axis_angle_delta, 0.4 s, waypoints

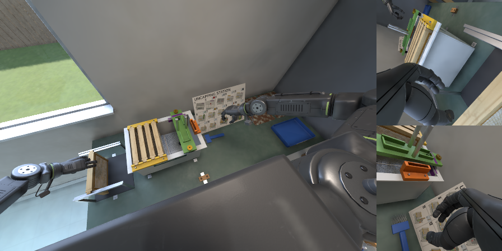R 423 -360 296, 0 0 -100, 82 57 0, 24, tips 13 21 104, 20 57 105, 5 57 105, -9 34 56, -18 33 50. L 444 392 225, 38 0 -93, 0 100 0, 37, tips 13 -15 104, 20 -64 105, 5 -64 106, -8 -34 55, -18 -33 50. Base. Head -19 57. Camera 118 -23 865, 51 -18 -84, -33 -94 0

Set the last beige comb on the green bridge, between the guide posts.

right position: 0.0 0.0 0.0; gripper: 2.3; thumb: 0.0 0.0 0.0; index: 0.0 0.0 0.0; middle: 0.0 0.0 0.0; ring: 0.0 0.0 -0.1; little: 0.0 0.0 0.0
left position: -0.5 2.6 -2.8; rotation: 0.08 -1.00 -0.01 3.0; gripper: 3.7; thumb: 0.0 0.0 0.1; index: 0.0 0.0 0.0; middle: 0.0 0.0 0.0; ring: 0.0 0.1 -0.1; little: 0.0 0.0 0.0
base: 0.0 0.0 0.0
head: 0.1 0.0
